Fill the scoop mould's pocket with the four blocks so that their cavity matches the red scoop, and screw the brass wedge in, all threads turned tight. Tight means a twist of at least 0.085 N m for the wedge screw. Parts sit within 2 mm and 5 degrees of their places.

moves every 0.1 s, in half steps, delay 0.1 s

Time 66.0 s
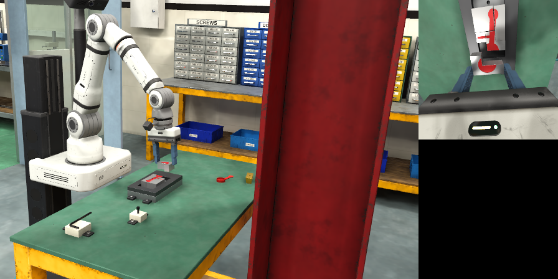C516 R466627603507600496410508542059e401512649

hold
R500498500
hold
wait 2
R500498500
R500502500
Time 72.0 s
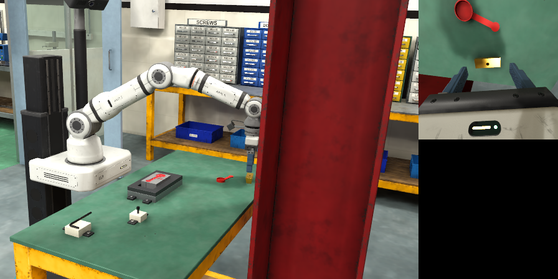C516 R545635625499600500519500598082e458552648

R498534498500504500500
R498532498500504500489
R500526498
R500520500
R500512500
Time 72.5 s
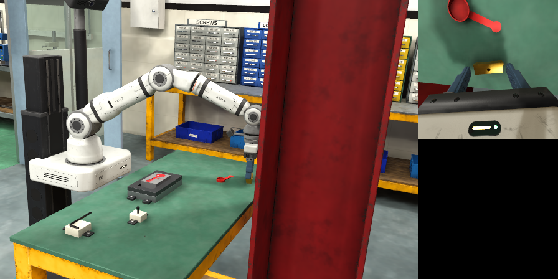C516 R545643624499600500521500598070e459554647

R500508500
hold
hold
R500498500498500500460
R500498500498500500460
R500500502500500500460
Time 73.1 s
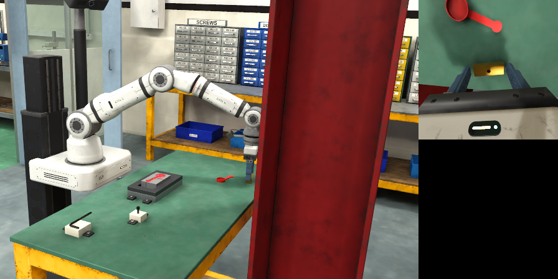C516 R545644624500600500522501598070e459555647

R498500500500500500460
R498500500500500500490
R498500500500500500490
R500500500502500500490
hold
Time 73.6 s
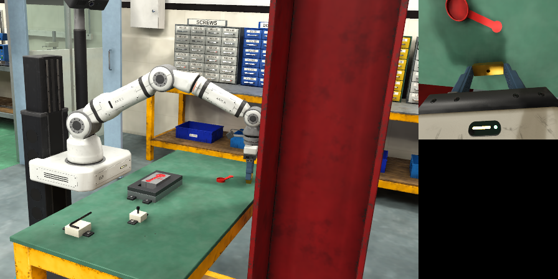C516 R545644624500600499522501598060e459555647

hold
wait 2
R500484500
R498464500500498498500
R492430494498494492500
R480410488494490486500
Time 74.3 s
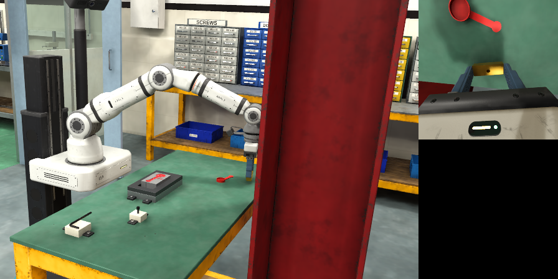C516 R545640624500600500521500598060e459554647

R462418474486480470500
R444446462480470458500
R418470450474460456500
R402484442470454462500
R390494438468452478500
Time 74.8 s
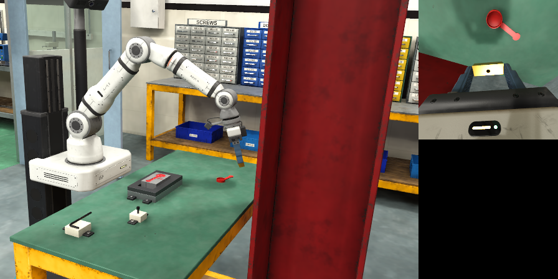C516 R532625616530595488498513599060e438530649

R384498436470454494500
R382500438472456508500
R382500438474458516500
R382498440474458518500
R382498440476456520500
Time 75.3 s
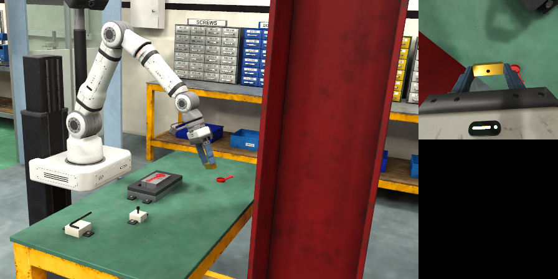C516 R503625600537591480461535585060e416517648

R380500440478456520500
R380500438482458522500
R378500439490458528500
R376500443502458536500
R384504450514460542500
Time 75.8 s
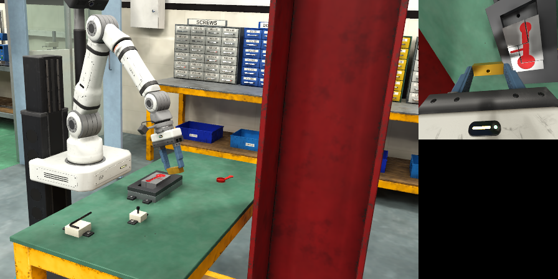C516 R473625585527594479427534559060e402512647

R396510456524464542500
R426520468522474532500
R456524482514486520500
R482520494504494510500
hold
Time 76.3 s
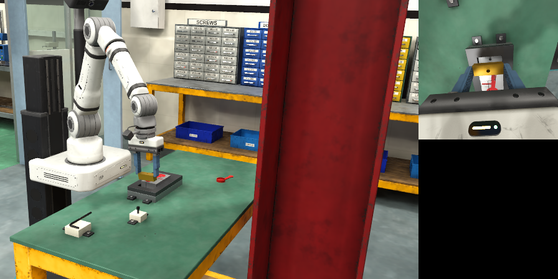C516 R453629577505600497410505542060e401515638

hold
hold
R500500500
R500504498502500500500
R500506498
R500508498
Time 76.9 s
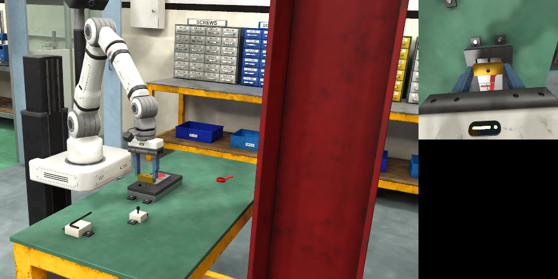C516 R453630577504600497409505542060e402515637

R500510500
R500512500
R500510500
R500508500
R498506500
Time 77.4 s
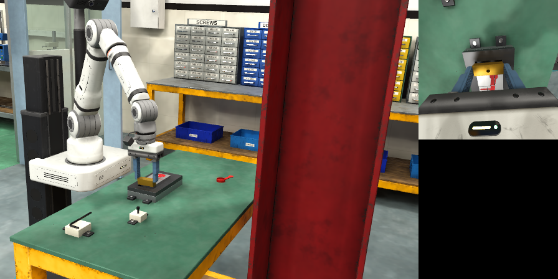C516 R453633577504600498409504542060e404516635

R498504502
R496502502
R498504502502500504500
R500508502504500508500
R502510502
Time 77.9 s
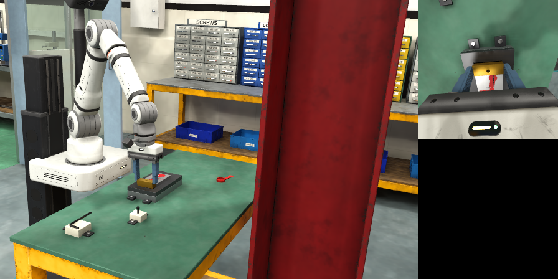C516 R452635577503600498409504542060e404517634

R502510502502500504500
R502508500
R502508500
hold
hold
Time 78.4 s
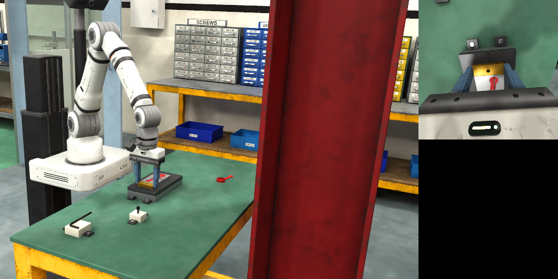C516 R453638577499600500409500542060e407518632

hold
R500500500500500500510
R500500500500500500509
hold
hold
hold
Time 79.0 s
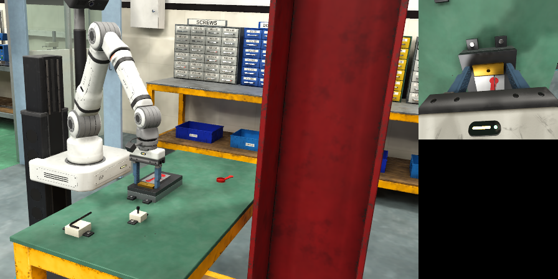C516 R453638577500600500409500542069e407519632

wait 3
R500486500
R500468496498498500500
R500448480490496494500
R502438458480494486500
R506452424464492474500
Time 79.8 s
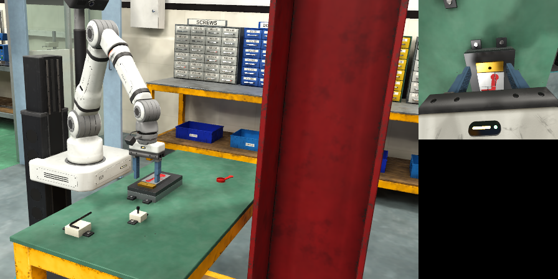C516 R453631575502600496409504540069e405517635

R508472398454488468464
R506490390458486474500
R504496394472486488500
R500502398502484510500
R496506402528482528500
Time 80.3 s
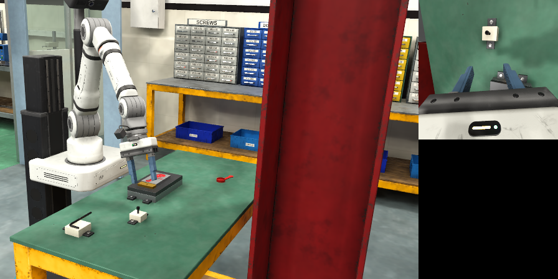C516 R455625551521593469408530525054e399516634

R494514412542484534500
R492522430542486532500
R494528458528490522500
R496530480514494510500
R498518496
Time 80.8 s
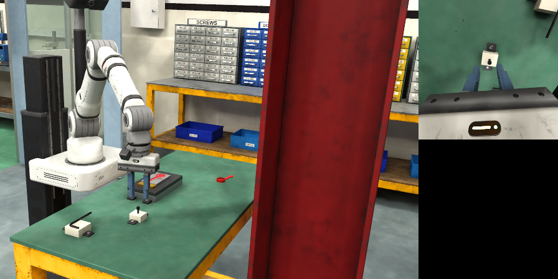C516 R453631533500600499402500518033e410533609

R498506500500500500500
R500500500
hold
hold
hold
R500510502500500500496
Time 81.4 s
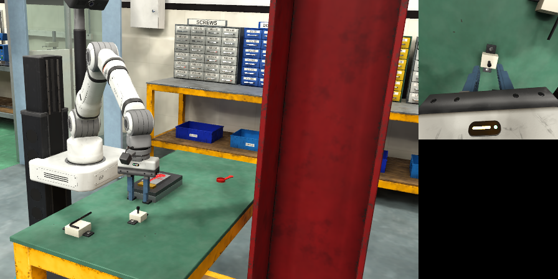C516 R453632533500600500402500518033e411535608

R498518504500500500491
R498524504
R498522502500500500497
R498522500
R500518500
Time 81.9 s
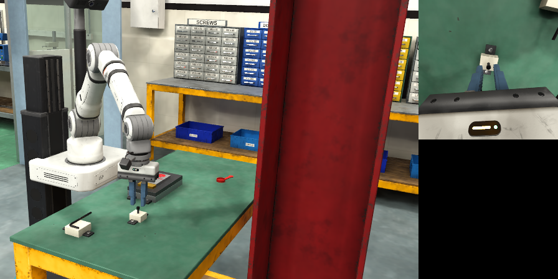C516 R452637534499600500402499518020e411536607

R500512500
R500506502
hold
R500500500
R500498500500500500480
hold
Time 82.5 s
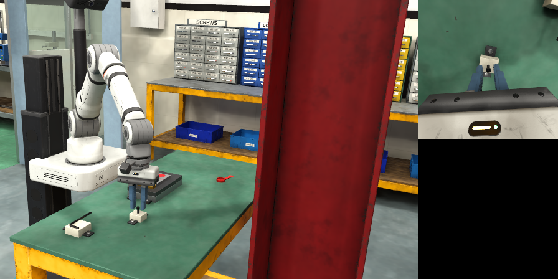C516 R452639534499600500402499518020e412536606

R500500500
hold
hold
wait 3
R500494500
R500486500
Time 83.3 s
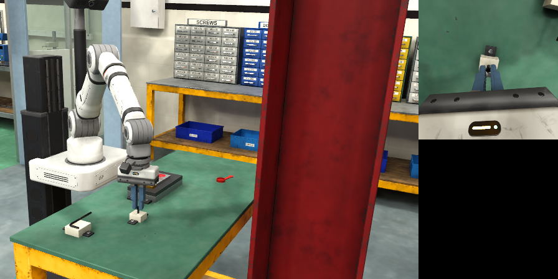C516 R452639534499600500402499518009e412537606

R500476500
R500468500
R500464500
R500460504498500500500
R500450516488494494500
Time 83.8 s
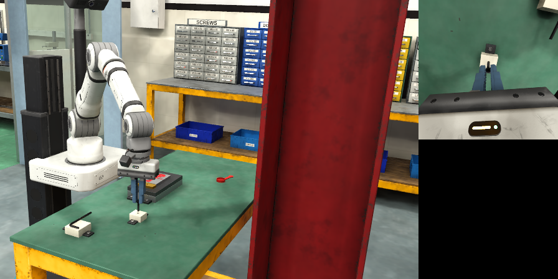C516 R452633534499600500402499518009e411535608

R504440532478486486500
R506448556460474478500
R508468576450464474500
R506486590456462480500
R504492592472462492500
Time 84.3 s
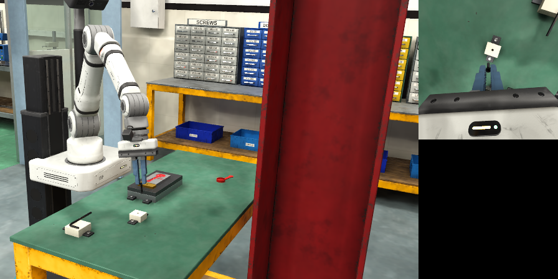C516 R454622544514596477401515500009e402519627

R502498598500460514500
R498498606524458532500
R494502604538460540500
R494510592542466536500
R494518564532476526500
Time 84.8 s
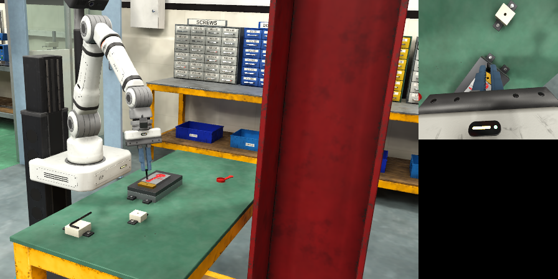C516 R454621569511598484406505466009e398513640

R496524534520486514500
R498518512
hold
hold
hold
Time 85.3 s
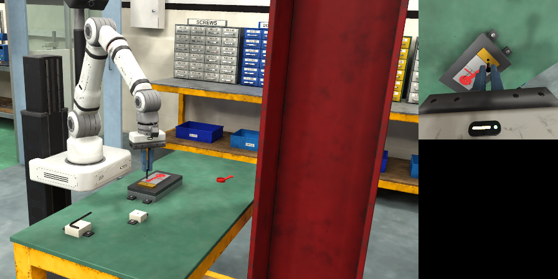C516 R453625578500600500411500455009e402515638

hold
R502502498500500502500
R502506498
R502510498
R500512500
R500512500
